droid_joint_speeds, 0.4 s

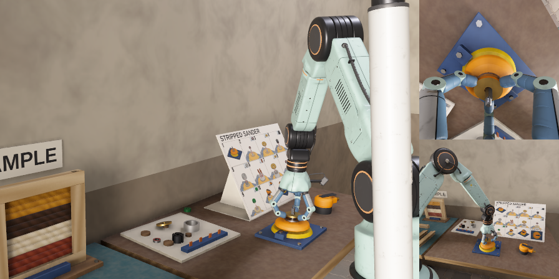R joints 44 30 112 9 33 -155, 320 -319 901, 1 0 -100, -24 97 -1, 42, tips 0 -30 132, 25 13 131, -25 14 132. Torso joints 288. Base. Camera -204 850 1365, 57 -80 -18, -81 -59 3

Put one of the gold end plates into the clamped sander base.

[0.00, 0.02, 0.00, 0.01, -0.02, 0.00, 0.81, 0.000, 0.000, 0.000, 0.003, 0.003, 0.003, -0.004, 0.002, 0.003, 0.000, 0.000, 0.000, 0.000]
